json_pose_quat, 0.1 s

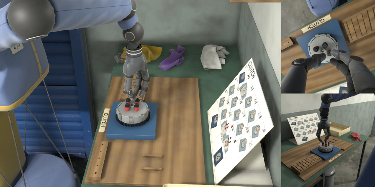R 668 -83 942, 0 0 -100, 31 95 0, 12, tips 0 -18 176, 15 16 178, -15 16 178. Base. Camera 1049 -1318 1805, -23 80 -56, 96 26 -3
{"arm": {"position": [0.668, -0.083, 0.942], "rotation": [0.001, 0.156, 0.988, 0.001], "gripper": 0.012, "thumb": [0.000, -0.018, 0.176], "index": [0.015, 0.016, 0.178], "middle": [-0.015, 0.016, 0.178]}, "base": [0.000, 0.000, 0.000]}

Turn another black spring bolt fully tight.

{"arm": {"position": [0.668, -0.083, 0.933], "rotation": [0.000, 0.104, 0.995, 0.002], "gripper": 0.008, "thumb": [0.000, -0.015, 0.176], "index": [0.015, 0.012, 0.178], "middle": [-0.015, 0.013, 0.178]}}
